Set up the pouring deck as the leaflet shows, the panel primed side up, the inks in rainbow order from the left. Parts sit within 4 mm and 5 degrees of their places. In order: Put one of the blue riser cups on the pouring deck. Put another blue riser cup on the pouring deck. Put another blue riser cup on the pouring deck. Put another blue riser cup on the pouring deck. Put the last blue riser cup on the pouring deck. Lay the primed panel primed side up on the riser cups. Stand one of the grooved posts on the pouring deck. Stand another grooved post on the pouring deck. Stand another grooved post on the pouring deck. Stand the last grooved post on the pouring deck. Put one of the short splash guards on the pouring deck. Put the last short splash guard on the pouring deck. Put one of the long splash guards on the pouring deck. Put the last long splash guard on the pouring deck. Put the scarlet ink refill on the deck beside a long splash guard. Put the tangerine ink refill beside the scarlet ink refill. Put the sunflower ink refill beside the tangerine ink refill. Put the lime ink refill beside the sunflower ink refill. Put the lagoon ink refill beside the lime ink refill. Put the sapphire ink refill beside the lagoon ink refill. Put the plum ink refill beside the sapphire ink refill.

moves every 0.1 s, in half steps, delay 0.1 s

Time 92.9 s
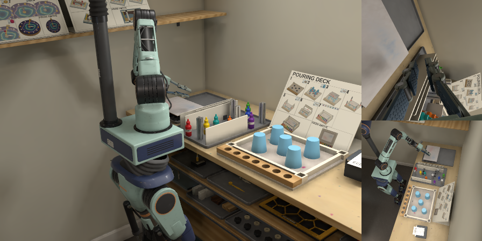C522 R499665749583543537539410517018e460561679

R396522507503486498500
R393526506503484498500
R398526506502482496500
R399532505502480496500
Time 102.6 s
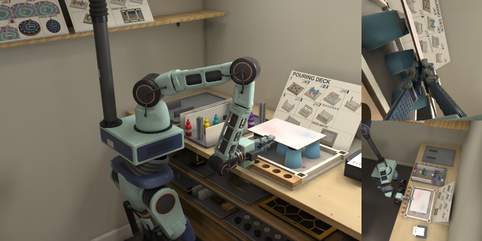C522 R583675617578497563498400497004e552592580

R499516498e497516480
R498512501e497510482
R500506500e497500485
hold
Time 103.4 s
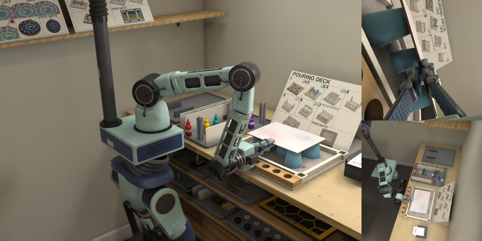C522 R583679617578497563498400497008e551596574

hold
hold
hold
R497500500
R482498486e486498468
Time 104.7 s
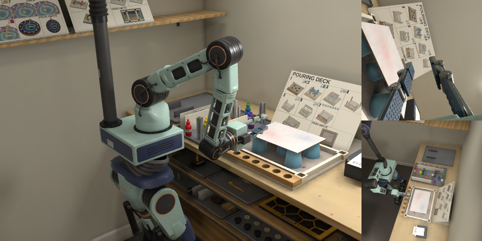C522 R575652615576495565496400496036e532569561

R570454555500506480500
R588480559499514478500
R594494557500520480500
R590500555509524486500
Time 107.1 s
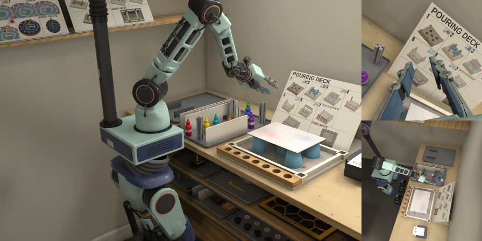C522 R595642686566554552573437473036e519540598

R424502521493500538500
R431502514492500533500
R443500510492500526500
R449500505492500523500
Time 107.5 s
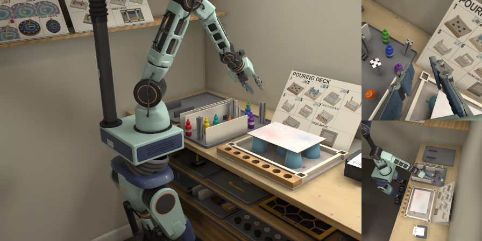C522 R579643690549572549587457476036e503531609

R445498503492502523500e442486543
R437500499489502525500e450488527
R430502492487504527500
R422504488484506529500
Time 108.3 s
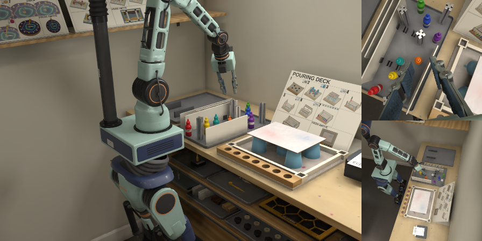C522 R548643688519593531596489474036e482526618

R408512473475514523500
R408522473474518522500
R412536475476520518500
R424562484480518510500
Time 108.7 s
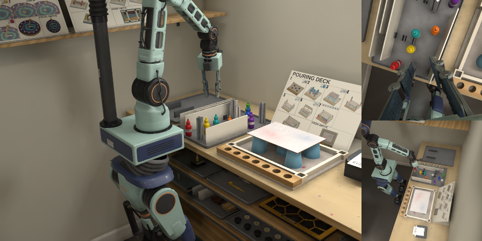C522 R528645682504599511593500464036e479525618

R441580491485514506500
R470576497492508503500
R491558502
R498532501
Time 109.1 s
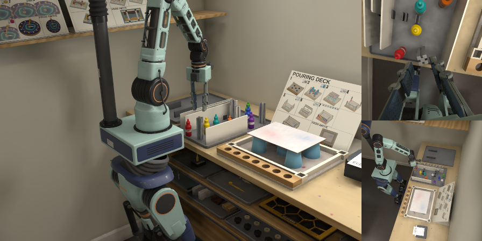C522 R516660679500600500589500454036e484528626

R500508500
hold
hold
R502514496
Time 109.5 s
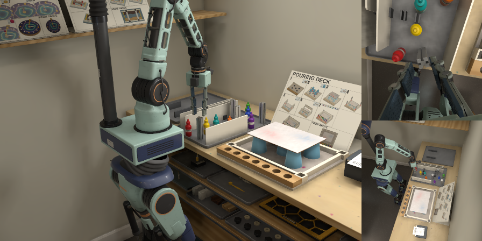C522 R516664679500600500589500454036e486528628

R502528493
R502534493
R500534497
R500534500
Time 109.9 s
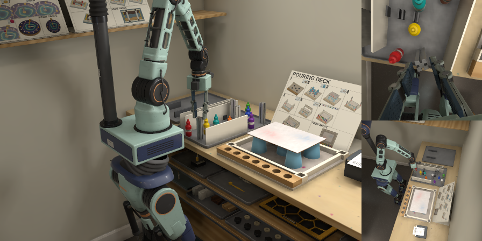C522 R516669678500600500589500454036e488530631

R500530500
R500516500
R500504500
hold
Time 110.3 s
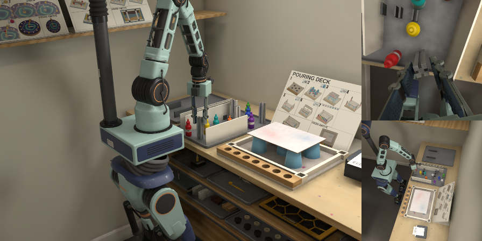C522 R516675678500600500589500454036e492532635

hold
R500500500500500500476
hold
hold
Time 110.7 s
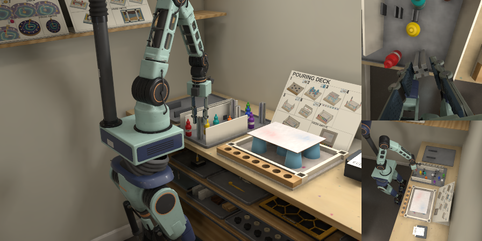C522 R516674678500600500589500454036e491532635

hold
hold
hold
R500496500
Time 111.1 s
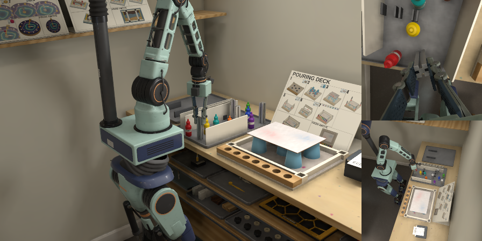C522 R516674678500600500589500454024e491532635

R500474500
R503446500
R510422500
R524410502500504500500
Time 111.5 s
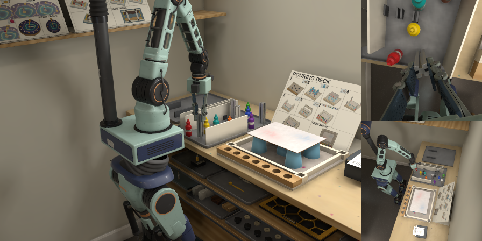C522 R516669678500600500589500454024e488530631

R546414506500506500500
R570428511498508501500
R585452512498512501500
R598468512500514500500
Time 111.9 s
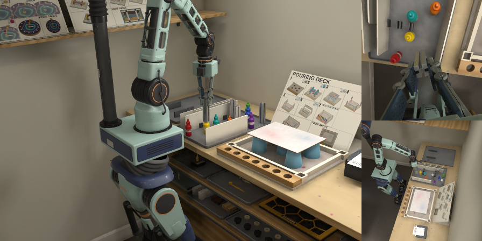C522 R525651679500600500587500450024e484527623

R603480512500514500500
R604490513500516497500
R607496514500516497500
R604500513502516499500
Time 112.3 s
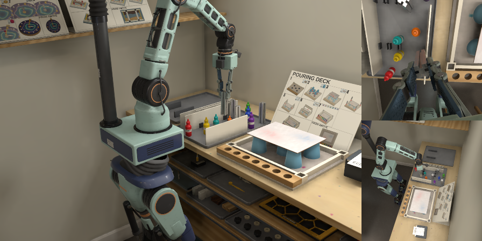C522 R547646682499600500581501441024e494531629

R604500513502518499500
R604502513500518497500
R602506514500516497500
R602512514500514497500
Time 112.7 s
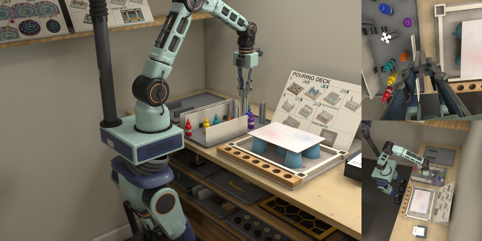C522 R570646685499600500572501431024e508539636

R601522513502514499500
R594532513502514499500
R583552511500510497500
R566570509500508497500
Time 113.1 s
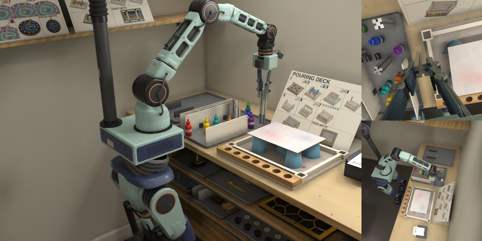C522 R592650688499600500564501424024e523552643

R538568504
R514552502
R501528502
hold
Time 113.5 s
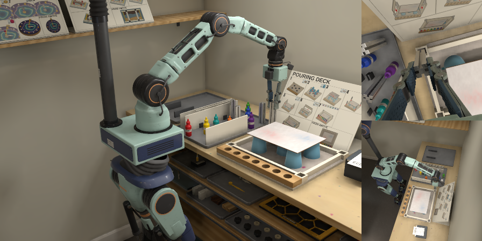C522 R602664689499600500562500421024e531563646

hold
hold
R499500498
R500504497
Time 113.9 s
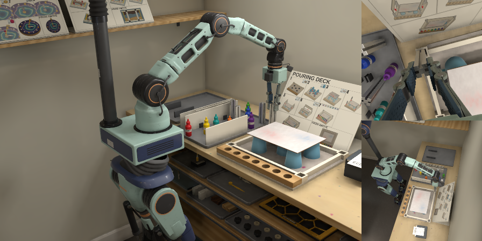C522 R601665689500600500562500421024e531563646

R501508494
R501510494
R500510497
R500510500
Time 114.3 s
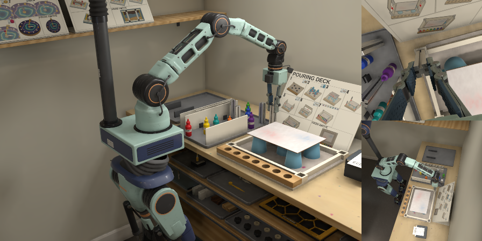C522 R602667688500600500562500421024e532563646

R500510500
R500510500
R500510500
R500512500
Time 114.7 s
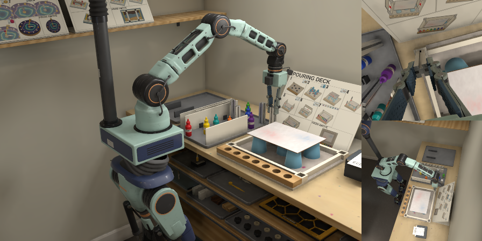C522 R602669688500600500562500421024e532564647

R500512500
R500512500
R500510500
R500510500
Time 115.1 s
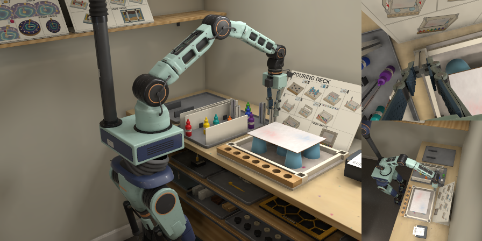C522 R602672688500600500562500421024e533565647

R500510500
R500508500
R500500500
hold
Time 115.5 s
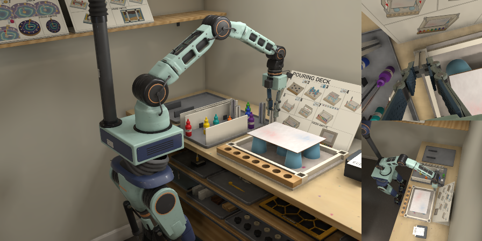C522 R602673688500600500562500421024e533566647

hold
hold
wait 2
R500500500500500500513
hold
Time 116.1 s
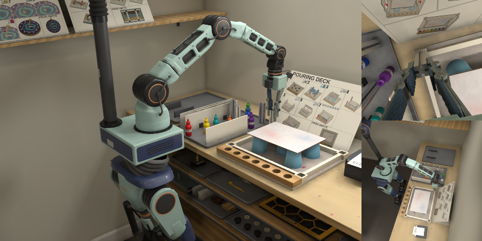C522 R602673688500600500562500421024e533566647

hold
hold
hold
R500484500
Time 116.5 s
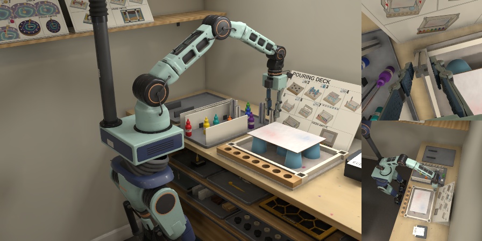C522 R602673688500600500562500421037e533566647

R500462500
R485446511500506500500
R461446524500514500500
R443458537500522500500
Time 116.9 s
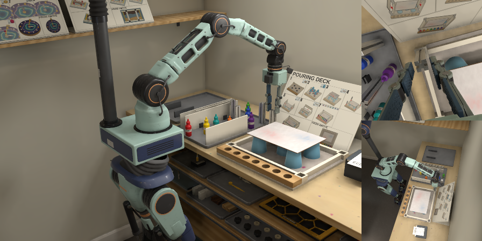C522 R600666689500600500560500420037e531562646

R434478541498528501500
R432492542500532503500
R435498540501534502500
R434500538500534500500
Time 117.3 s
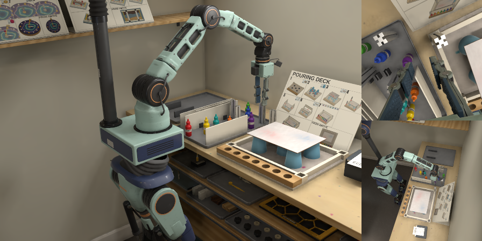C522 R587660697500600500543500410037e521555650

R435500540500532500500
R434502541498530501500
R431506541498530501500
R443514534501522502500
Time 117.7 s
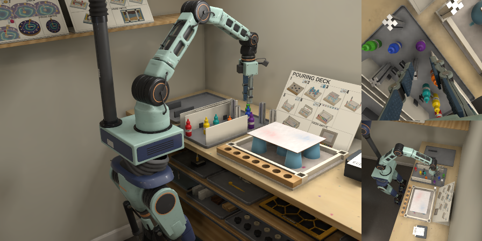C522 R573660706500600500519500402037e512551654

R463524524501512502500
R484520509
R497510502
R500502500500500500500
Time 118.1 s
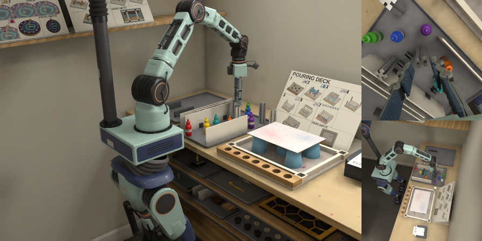C522 R564664711500600500508500400037e508551658

R500500500
hold
R500510500
R500524500
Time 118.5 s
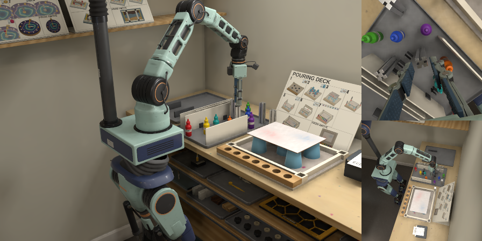C522 R564664711500600500508500400037e508552658

R500534500
R500536500
R500534500
R500532500
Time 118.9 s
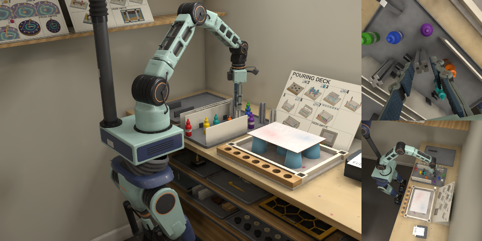C522 R564671711500600500508500400037e510554659

R500520500
R499508498
hold
hold
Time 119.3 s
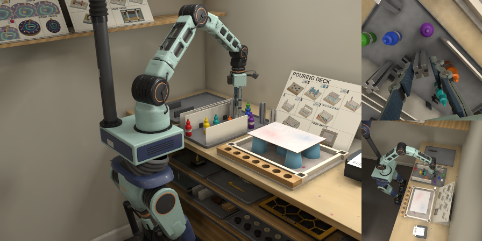C522 R564675711500600500508500400037e511556661

R500500500500500500475
hold
hold
hold
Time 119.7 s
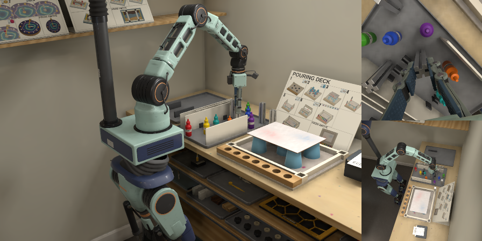C522 R564675711500600500508500400024e511556661

hold
R500480500
R500452500
R500424493500498500500
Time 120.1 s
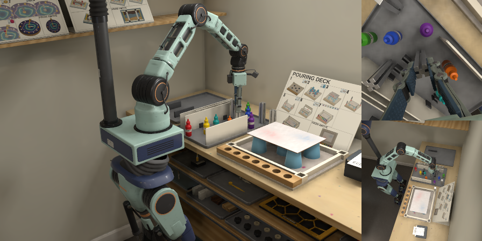C522 R564672711500600500508500400024e511555660

R496406481500494500500
R490410455500490500500
R485424432500486500500
R479444414498480501500
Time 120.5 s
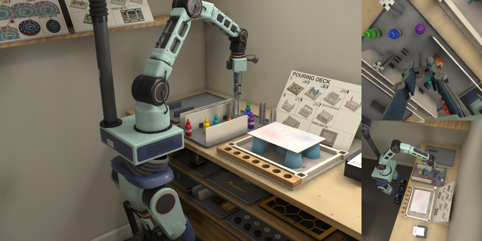C522 R562653705500600501514501401024e505546652

R476462403498476501500
R475480399498472501500
R476492396498470501500
R475500395498470501500
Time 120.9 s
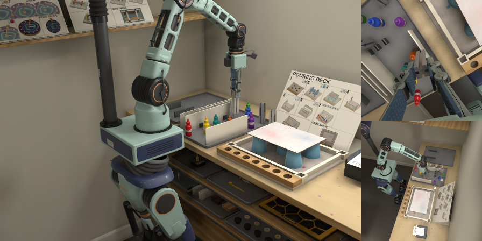C522 R557646683500600501533501406024e498534636

R476506396498470501500
R475516395497472500500
R475526399497476500500
R478546409497478502500
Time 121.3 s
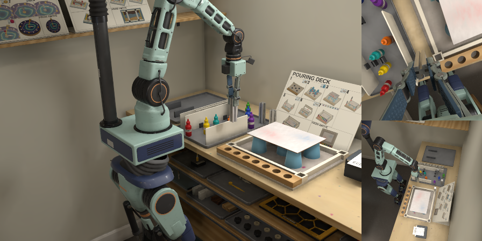C522 R551649661500600501552501415024e490528624

R483566426498482501500
R488570454498490501500
R495560479
R498540494
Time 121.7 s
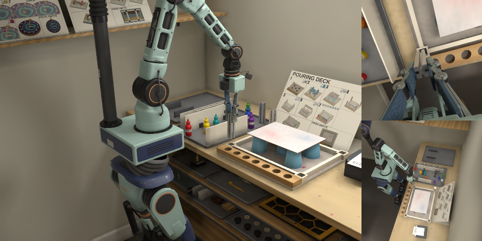C522 R548662647499600500561501421024e492528621

R500514500
hold
hold
hold
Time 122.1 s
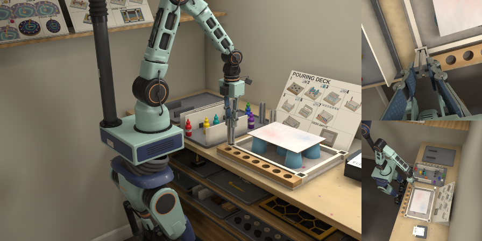C522 R548665647499600500561500421024e495530623

R500500500499498498500
R499504498498500497500
R498508497
R499510498499500498500
R500510500
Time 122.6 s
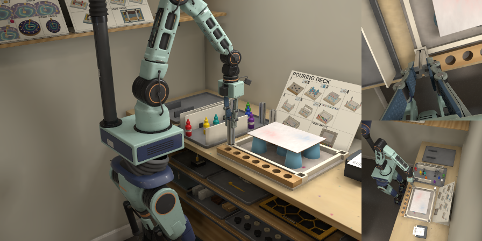C522 R548666646501600499561499421024e495530623

R500510500
R500510500
R500512500
R500512500
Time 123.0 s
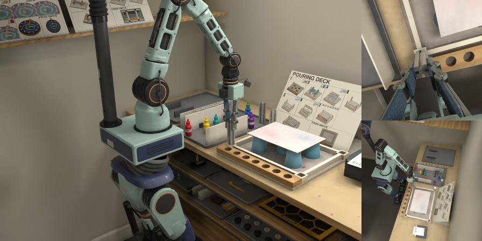C522 R548669646501600499561498421024e496530624

R500510500
R500510500
R500510500
R500510500
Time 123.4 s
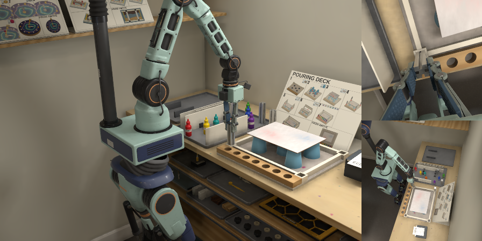C522 R548671646501600499561498421024e498531626

R500510500
hold
R500500500
hold
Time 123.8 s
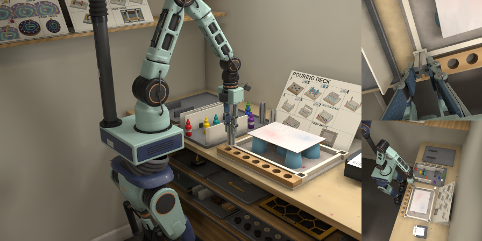C522 R548673646501600499561498421024e499532626

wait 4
R500500500500500500512
hold
hold
hold
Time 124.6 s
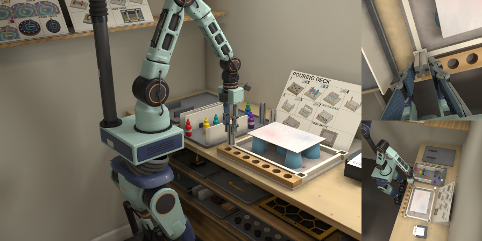C522 R548673646501600499561498421035e499532626

R500498500
R499480498
R500456500
R513444521
